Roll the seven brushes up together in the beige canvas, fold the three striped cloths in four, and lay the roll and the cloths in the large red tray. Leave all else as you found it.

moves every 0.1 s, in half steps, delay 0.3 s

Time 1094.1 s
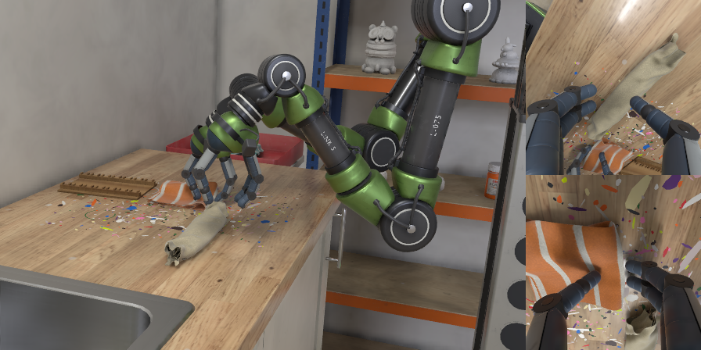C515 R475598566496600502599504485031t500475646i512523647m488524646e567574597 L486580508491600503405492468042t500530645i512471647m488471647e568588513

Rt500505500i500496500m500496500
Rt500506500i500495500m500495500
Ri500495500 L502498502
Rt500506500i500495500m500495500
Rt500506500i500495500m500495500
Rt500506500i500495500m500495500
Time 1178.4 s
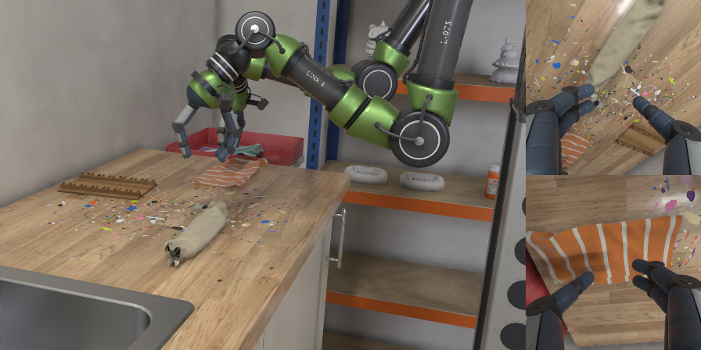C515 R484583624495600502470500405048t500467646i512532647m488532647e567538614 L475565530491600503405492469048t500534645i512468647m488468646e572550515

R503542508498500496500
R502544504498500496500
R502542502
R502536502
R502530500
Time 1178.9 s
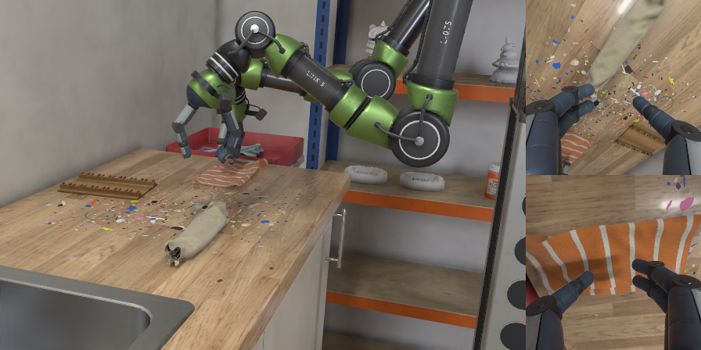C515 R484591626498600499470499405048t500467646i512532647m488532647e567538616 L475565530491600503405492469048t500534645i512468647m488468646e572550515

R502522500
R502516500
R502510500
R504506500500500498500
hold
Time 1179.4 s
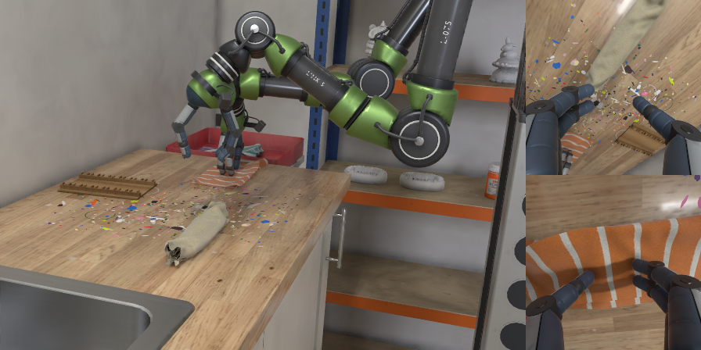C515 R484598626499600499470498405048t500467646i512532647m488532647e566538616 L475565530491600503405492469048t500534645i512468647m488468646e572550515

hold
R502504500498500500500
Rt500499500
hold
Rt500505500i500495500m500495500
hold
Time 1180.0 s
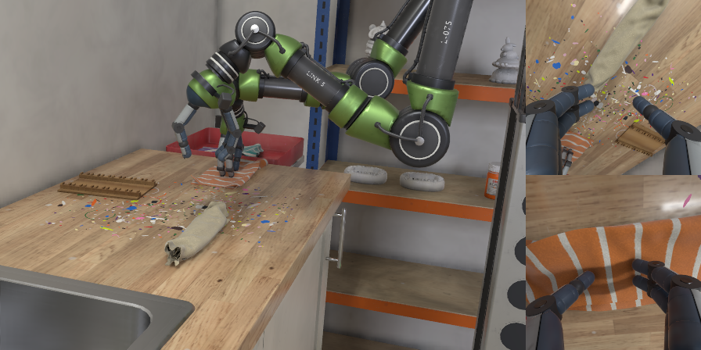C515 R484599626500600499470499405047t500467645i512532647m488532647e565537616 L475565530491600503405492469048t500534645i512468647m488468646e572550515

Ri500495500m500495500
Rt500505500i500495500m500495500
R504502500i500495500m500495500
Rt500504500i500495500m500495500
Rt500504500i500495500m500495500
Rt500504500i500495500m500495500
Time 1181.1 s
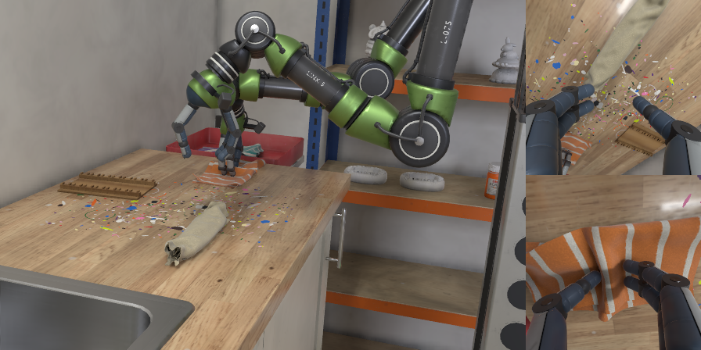C515 R484599626499600499470498405027t500476645i512520647m488520647e566538616 L475565530491600503405492469048t500534645i512468647m488468646e572550515

Rt500504500i500495500m500495500
Rt500505500i500495500m500495500
Rt500505500i500494500m500495500
Ri500494500m500495500
Rt500505500i500494500m500494500
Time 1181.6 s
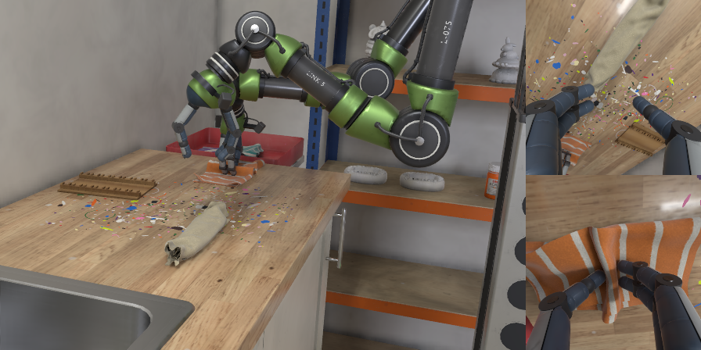C515 R484599626499600498470498405013t500482645i512513647m488513647e566538616 L475565530491600503405492469048t500534645i512468647m488468646e572550515

Rt500500499i500493499m500494499
Ri500497499m500494500
Rt500501499m500493499
Rt500506499i500495498m500498499
Rt500509498i500493498m500497498
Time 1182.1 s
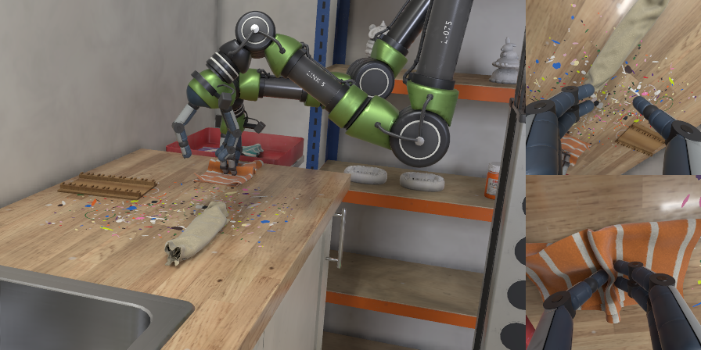C515 R484598626499600498470498405006t500485646i512509648m488507647e566537616 L475565530491600503405492469048t500534645i512468647m488468646e572550515

R504504502
Ri500495498m500497498
Ri500495498
hold
hold
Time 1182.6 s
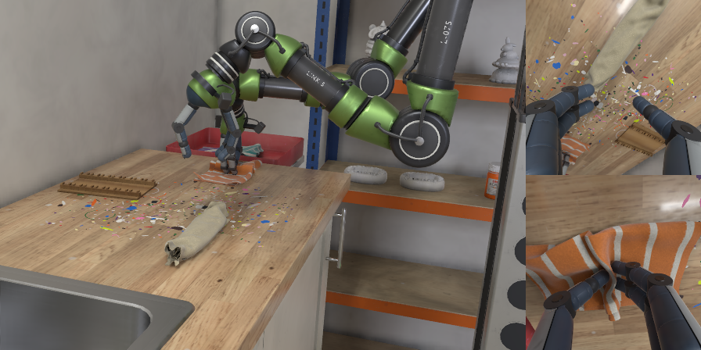C515 R484599626499600498470498405001t500487645i512505647m488504647e566538616 L475565530491600503405492469048t500534645i512468647m488468646e572550515

R504500500t500506498m500495498
R504498502
R504494502i500495498
R502490500
R502486500
R502482500
R502480500
R502478500
R502474500502500502500
R502472500
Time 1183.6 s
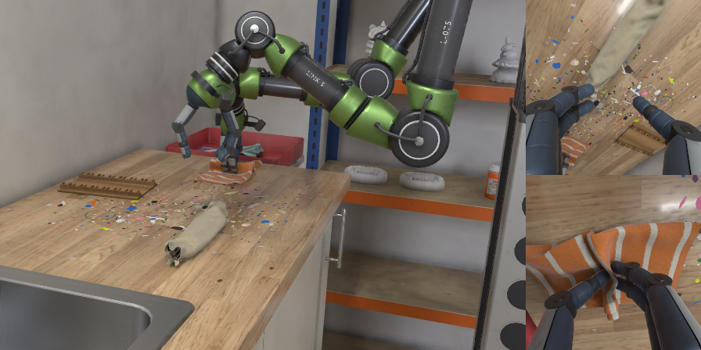C515 R484597626499600498470498405000t500488645i512505647m488505647e566538616 L475565530491600503405492469048t500534645i512468647m488468646e572550515

R502468500502500504500
R504466500
R504464502502500504500
R502462502504500504500
R502460502
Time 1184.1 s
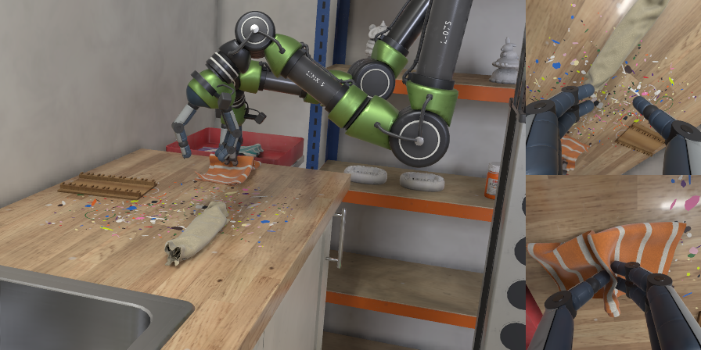C515 R484592626498600499470499405000t500488645i512505647m488505647e566538616 L475565530491600503405492469048t500534645i512468647m488468646e572550515

R502458500504498504500
R502458502502498504500
R504458502502498506500
R504458504502498506500
R504458506502498506500
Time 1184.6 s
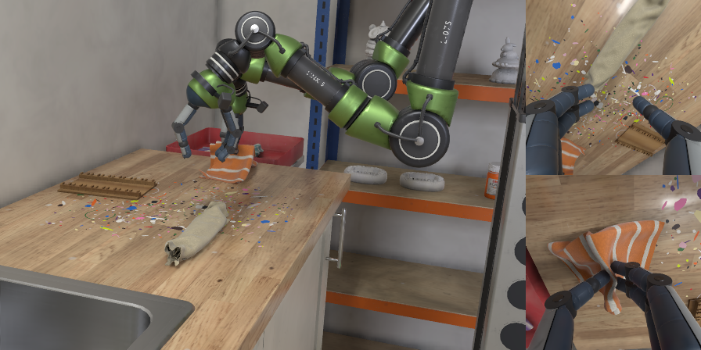C515 R484584626496600501470500405000t500488645i512505647m488505647e567538615 L475565530491600503405492469048t500534645i512468647m488468646e572550515

R505458510502498506500
R507460510502498506500
R507462512502496506500
R507464512
R507466512502498504500
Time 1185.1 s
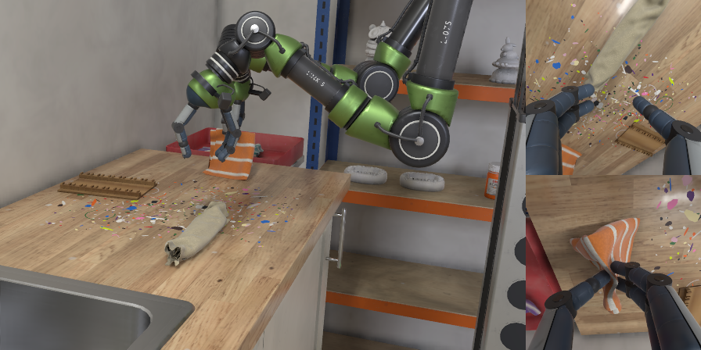C515 R485575627492600503472500404000t500488645i512505647m488505647e568539615 L475565530491600503405492469048t500534645i512468647m488468646e572550515

R507468512502498504500
R507472510502498506500
R507476510
R505478510500498504500
R505480510500498504500
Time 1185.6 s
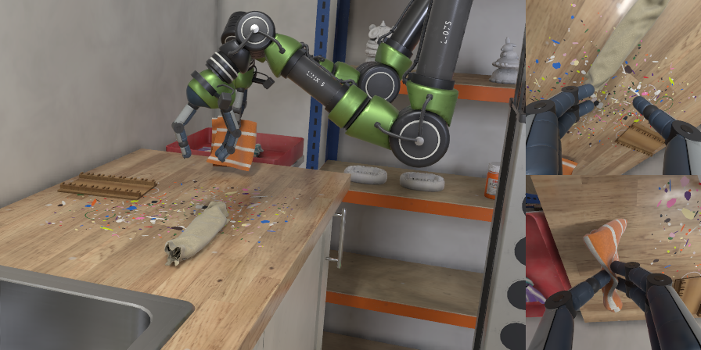C515 R485568629488599504474501404000t500488645i512505647m488505647e569540616 L475565530491600503405492469048t500534645i512468647m488468646e572550515

R505482508
R505484508
hold
hold
hold
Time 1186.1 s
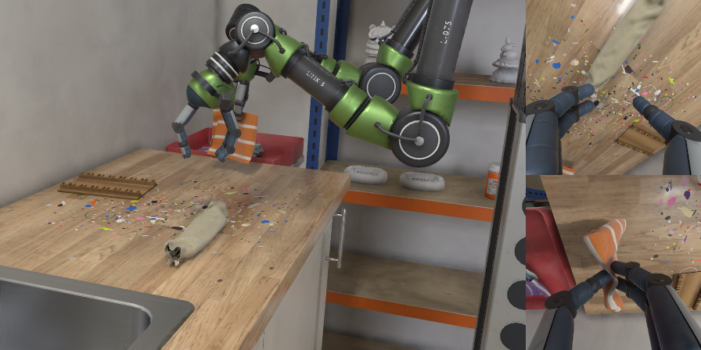C515 R486564631485599504475501403000t500488645i512505647m488505647e570540616 L475565530491600503405492469048t500534645i512468647m488468646e572550515

hold
hold
hold
hold
R502498500
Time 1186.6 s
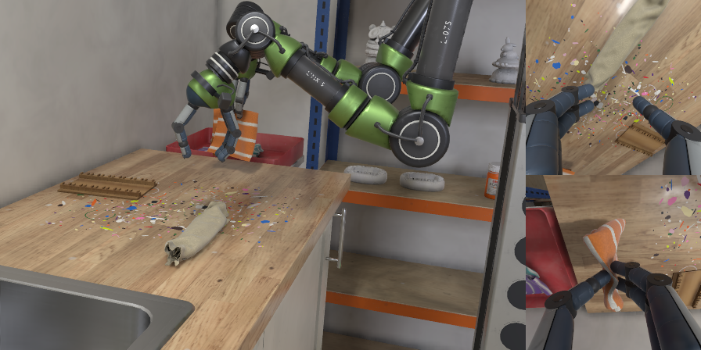C515 R486563632485599505475501403000t500488645i512505647m488505647e570540617 L475565530491600503405492469048t500534645i512468647m488468646e572550515

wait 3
R504498506 L504498494500498502500
R507498512502500500500 L503498488500496502500
R509498521 L505496480498494502500
R512498527502500498500 L506496474498494500500
R514498535 L508494465498492500500
R517498541502500496500 L507494459498490500500
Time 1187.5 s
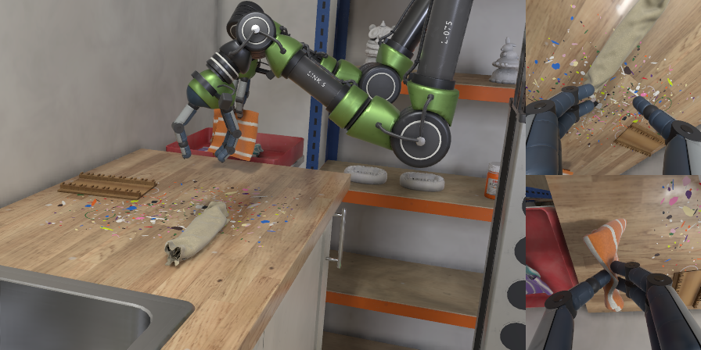C515 R486563633485599505475501403000t500488645i512505647m488505647e570540617 L475565529490599503406492467048t500534645i512468647m488468646e572550515

R519498549 L509494451496488500500
R520500557504502496500 L510494445496486502500
R522500563504502496500 L512494435496484502500
R523500569504502494500 L513494429496482502500
R525500576504502494500 L515494421494480502500
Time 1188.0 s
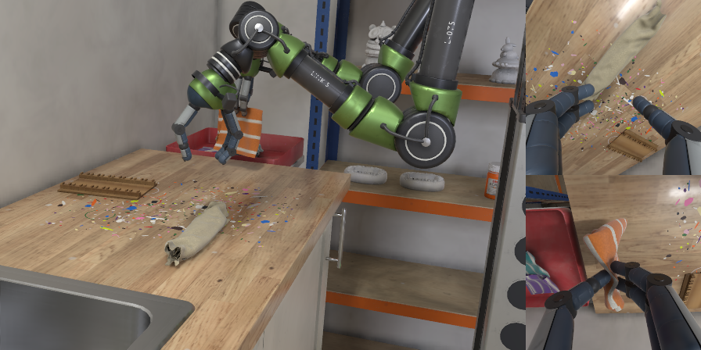C515 R489562641487599506475503403000t500488645i512505647m488505647e571541619 L476564521490599501408491461048t500534645i512468647m488468646e573550515

R527502580504502494500 L516494415494478500500
R527502580506500494500 L518494411494478500500
R527502580506500494500 L520494410494476502500
R527502578506502494500 L520496410494476502500
R525502576506502494500 L520496410494476502500
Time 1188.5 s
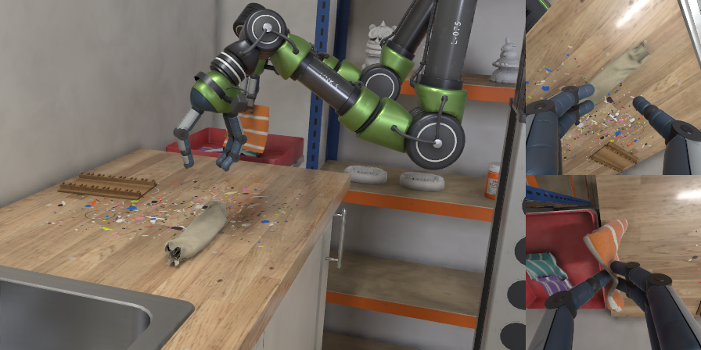C515 R494563656492599508474506404000t500488645i512505647m488504647e573541624 L478563505489599497414489450048t500534645i512468647m488468646e576550514

R525502572505502492500 L522498410494476502500
R523502569 L522500410494476502500
R522504565504502494500 L522500410496474502500
R522506563504500494500 L524502410496474500500
R520506561505500492500 L524502410496474500500
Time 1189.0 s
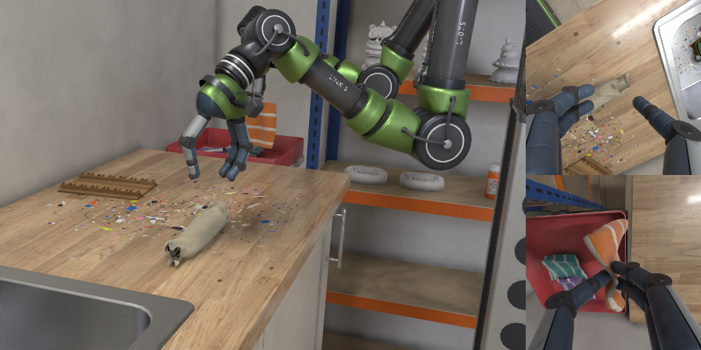C515 R499564672497599512474510404000t500488645i512505647m488504647e574541628 L482563487488599492424486436048t500534645i512468647m488468646e578550513

R520508559505502492500 L524502410496474500500
R520508557506502494500 L526504410496474502500
R522510555504502494500 L528504410496472502500
R520510555504500494500 L530506410496472502500
R520510555506502494500 L530504412496474502500
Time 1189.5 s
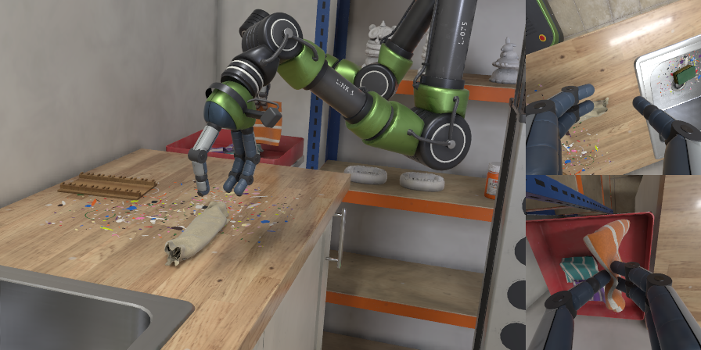C515 R502565684502599514474514405000t500488645i512505647m488504647e574541632 L486563470490599488436484425048t500534645i512468647m488468646e577550513

R520510557506502494500 L532506414496474502500
R520512557506502494500 L534506414496474502500
R520512557504500494500 L538508415496474500500
R520514559504500494500 L541508417496474500500
R522514559506500494500 L545510419496474500500
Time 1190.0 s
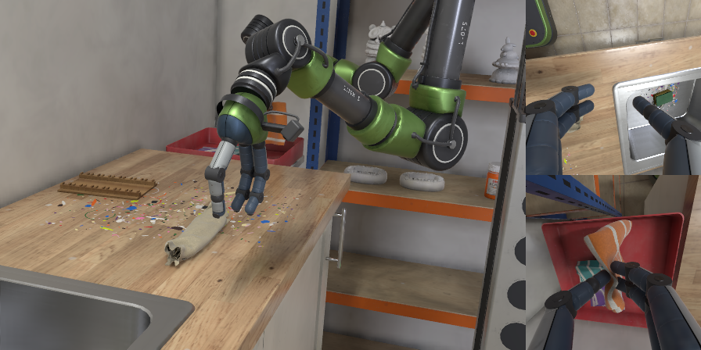C515 R506568696507598517473518405000t500488645i512505647m488504647e574540636 L492565449491598484453481414048t500534645i512468647m488468646e575550511

R522514559506500494500 L547512419496474500500
R520514557 L547514423496476500500
R520514555504500496500 L547514427496478500500
R517514551504500496500 L546514433496480500500
R517514547504498496500 L544514437496480500500
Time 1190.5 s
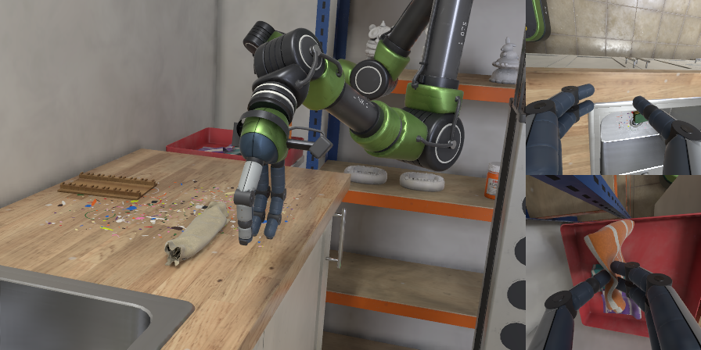C515 R510571709512597520474522406000t500488645i512505647m488504647e573539640 L501567432494598480470479407048t500534646i512468647m488468646e573550508

R515512543504498496500 L542514445496482500500
R515512539 L539514449496484500500
R512510533504500498500 L535512458496486500500
R512508529 L532510462496488500500
R510506525504500498500 L526508468498490500500
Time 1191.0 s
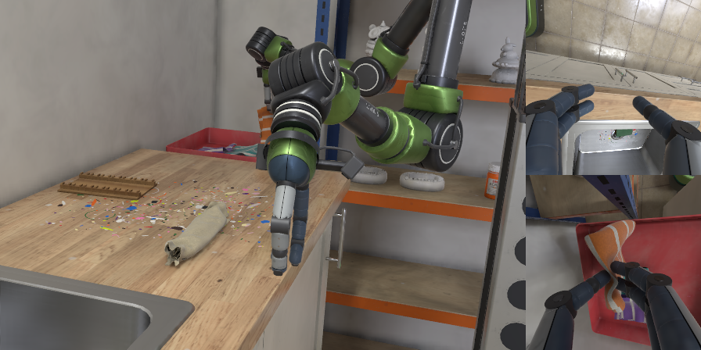C515 R513574719515596522476525406000t500488645i512505647m488504647e573538644 L509570419496597478484477404048t500534645i512468647m488468646e572549506

R507506522 L522506474498492500500
R507504516 L519506481498494500500
R507504512 L515504487498494500500
L509502491
hold
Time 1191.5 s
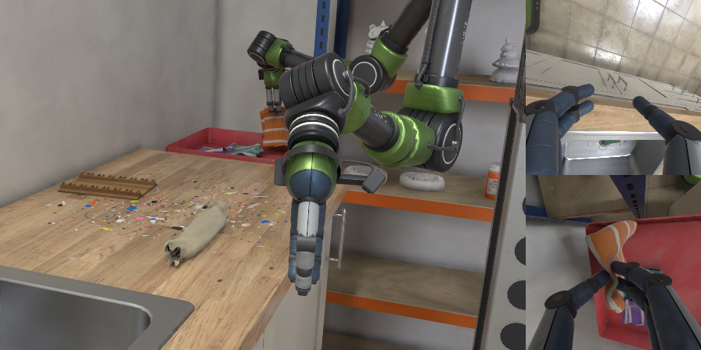C515 R515576725517596524476527407000t500488645i512505647m488504647e573537646 L515572412498597476491476403048t500534645i512468647m488468646e571549504

hold
hold
hold
hold
hold
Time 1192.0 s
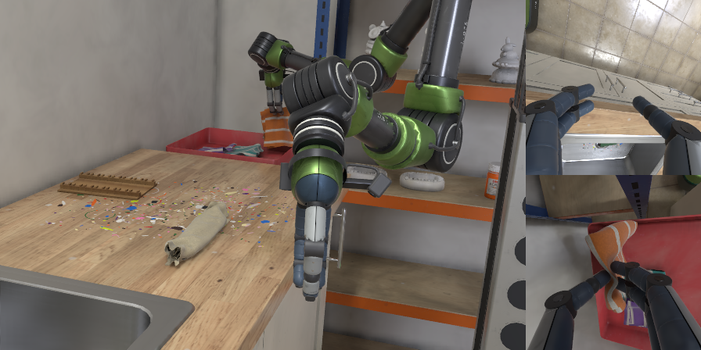C515 R516576726517596524476528407000t500488645i512505647m488504647e573537647 L516573410499597475493475403048t500534646i512468647m488468646e571549504

R502500500
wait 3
R502498504
R503500510502500500500
R503500516504500500500
R505502520506500500500
R504504526508500501500
R504508526510498503500
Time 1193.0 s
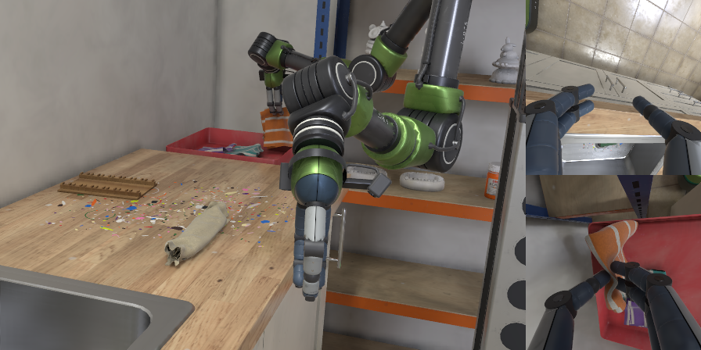C515 R516576726517596524476528407000t500488645i512505647m488504647e573536647 L516573410499597475493475403048t500534645i512468647m488468646e571549504

R501514516514498503500
R500520502514498501500
R497524486514500501500
R494524476512500499500
R492524470512500499500
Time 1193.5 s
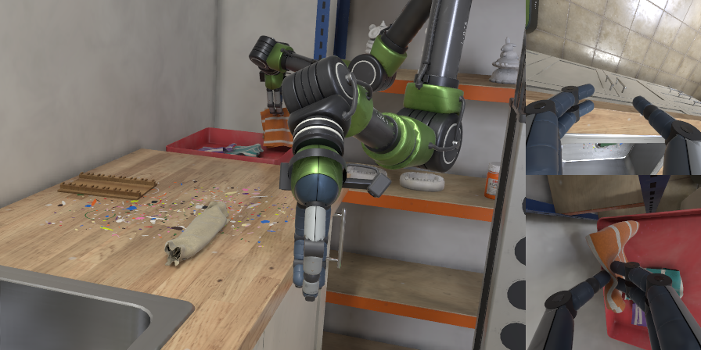C515 R516578731516594530476533409000t500488645i512505647m488504647e573536648 L516573410499597475493475403048t500534645i512468647m488468646e571549504

R492524468510500499500
R492524466510500499500
R494522466510500497500
R492522464510498497500
R492522464510498497500
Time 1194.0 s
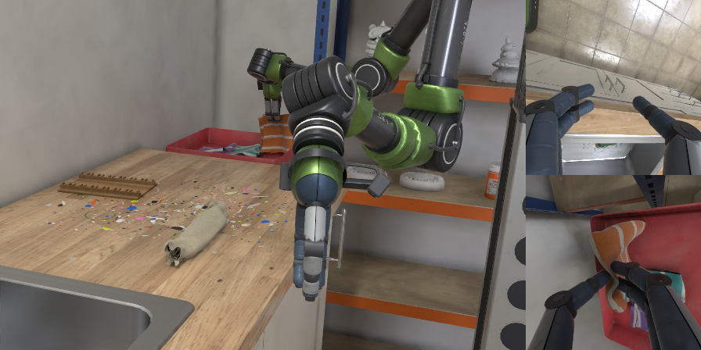C515 R514583727516591538477541412000t500488645i512505647m488504647e574538643 L516573410499597475493475403048t500534646i512468647m488468646e571549504

R492524466510500499500
R492524466508500499500
R492524468508500499500
R494524468508500499500
R494526470508500499500
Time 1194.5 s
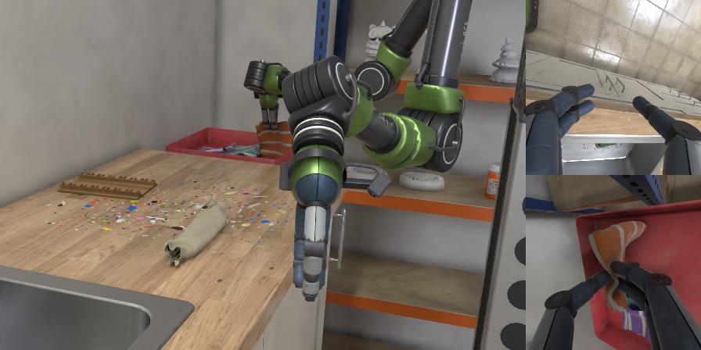C515 R512588720517588545478548415000t500488645i512505647m488504647e575540639 L516573410499597475493475403048t500534646i512468647m488468646e571549504

R494526468506500500500
R494528470506500498500
R494528470506500498500
R494528470506500500500
R494526468506500500500
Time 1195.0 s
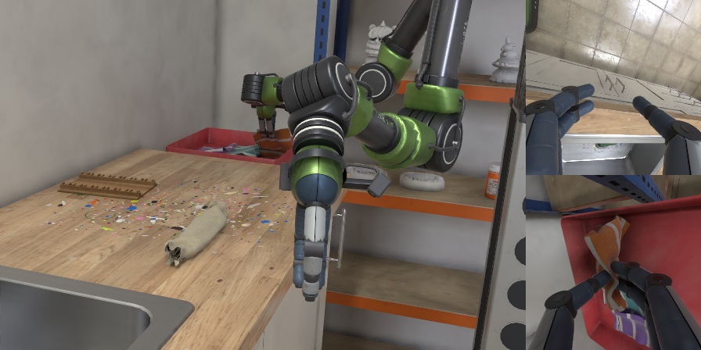C515 R510593714517585550478553418000t500488645i512505647m488504647e574540636 L516573410499597475493475403048t500534646i512468647m488468646e571549504

R492524468506500500500
R494524468506500500500
R492524468506500500500
R494524468506500500500
R494522470
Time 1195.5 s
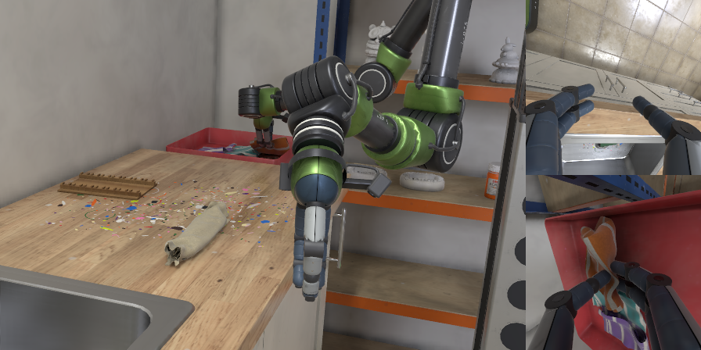C515 R509599707518582554479557420000t500488645i512505647m488504647e573540634 L516573410499597475493475403048t500534646i512468647m488468646e571549504

R496520474504500500500
R497516478
R497514480502500500500
R497510486502500500500
R497506490
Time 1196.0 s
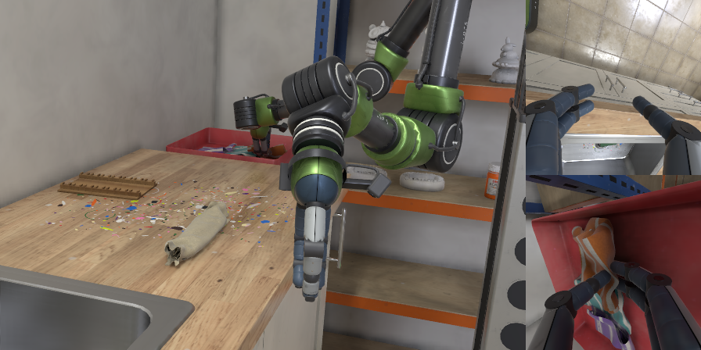C515 R507603702519580557479560423000t500488645i512505647m488504647e570539632 L516573410499597475493475403048t500534645i512468647m488468646e571549504

R500504494
hold
hold
hold
R502498498
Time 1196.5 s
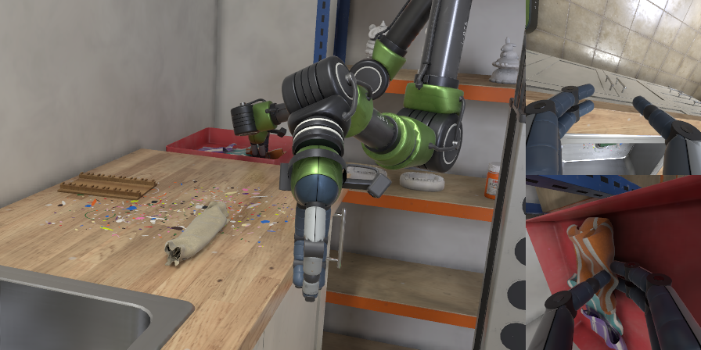C515 R506606698519579558479561424000t500488645i512505646m488504647e568538631 L516573410499597475493475403048t500534645i512468647m488468646e571549504

Rt500502499i500500499m500500499
R502498496t500495500i500509500m500509500
R502498496t500491501i500515500m500515500
R502498494t500490501i500514500m500514500
hold
R500500496t500497500
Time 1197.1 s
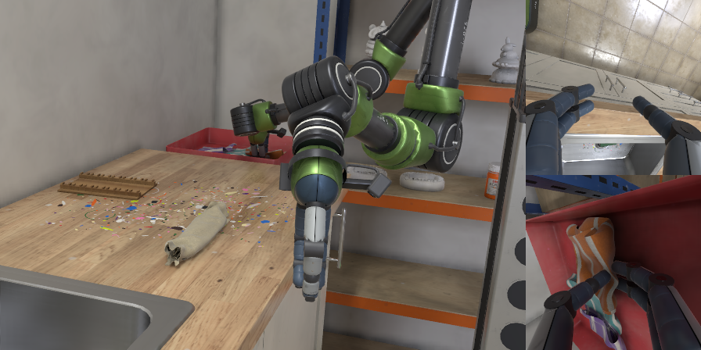C515 R506606698519579558479561424001t500488645i512506646m488506646e568538631 L516573410499597475493475403048t500534646i512468647m488468646e571549504

R500498496
R500498496
R502498496
hold
hold
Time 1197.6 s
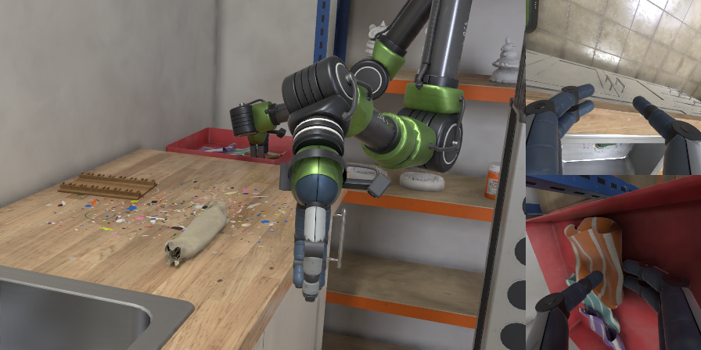C515 R505606696519579558479561424024t500478646i512520646m488520646e568538630 L516573410499597475493475403048t500534645i512468647m488468646e571549504

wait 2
R500498494
R497494488
R495490482
R495484478
R497474478496500502500
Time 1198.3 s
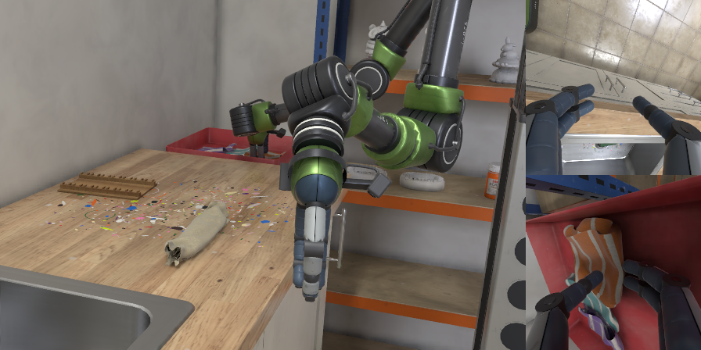C515 R505606695519579558479561424024t500478645i512520646m488520646e568538630 L516573410499597475493475403048t500534645i512468647m488468646e571549504

R499462482492500505500
R499448486486500507500
R501442488485498509500
R501436486483496509500
R501436484482494507500
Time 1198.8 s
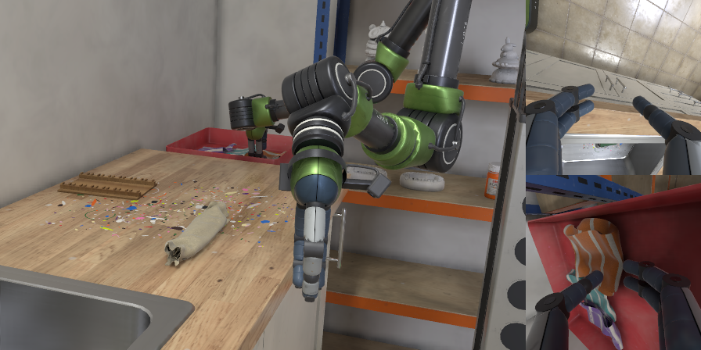C515 R504601691517581556478559422024t500478645i512520646m488520646e570539628 L516573410499597475493475403048t500534645i512468647m488468646e571549504

R499436482482494507500
R501438480482492505500
R499440478484492507500
R501444478484492505500
R501452480486492505500
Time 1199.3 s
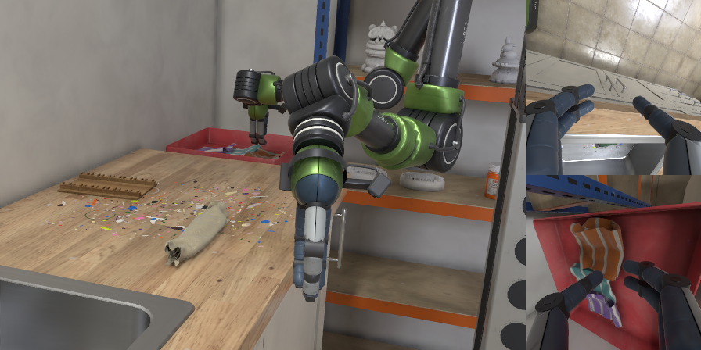C515 R503588687511588546478547415024t500478645i512520646m488520646e577543627 L516573410499597475493475403048t500534645i512468647m488468646e571549504

R501458482488492505500
R501464484490494505500
R501472486492496505500
R501482492
R502490496
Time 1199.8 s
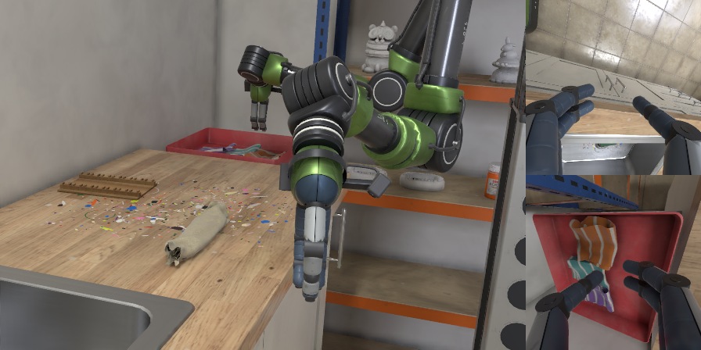C515 R503579683506592538481538410024t500478645i512520646m488520646e580544627 L516573410499597475493475403048t500534645i512468647m488468646e571549504

R502496500
hold
hold
hold
hold
hold
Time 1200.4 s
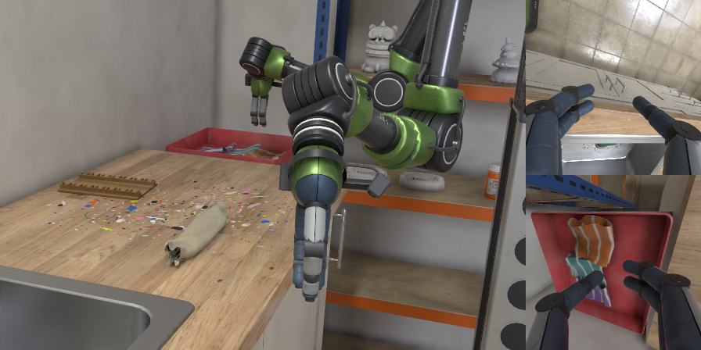C515 R502575681503594535482535408024t500478645i512520646m488520646e580544626 L516573410499597475493475403048t500534645i512468647m488468646e571549504

hold
R502500502
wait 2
R501492490498496500500t500491500i500509500m500509500
R498486476498490500500t500483500i500517500m500517500
R495478456498484502500t500476500i500524500m500525500
R492474442496480502500t500481500i500520500m500520500
R491466424496474502500
R488460411494470502500
R487458399494464504500
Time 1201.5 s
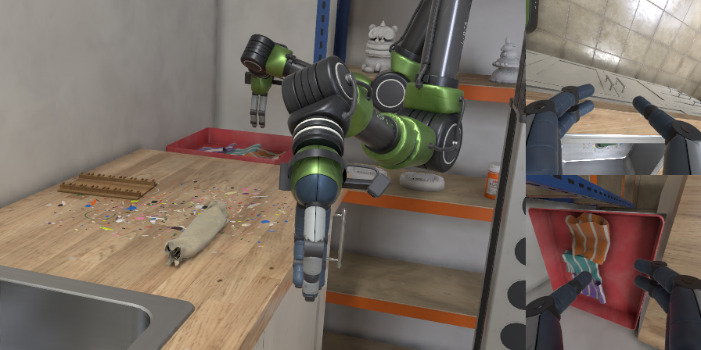C515 R501573677501594534487534407061t500460646i512538647m488538647e581544625 L516573410499597475493475403048t500534645i512468647m488468646e571549504

R485456391494462504500
R484458385492460505500
R484462381492458505500
R484466379492458505500
R484470379492458503500
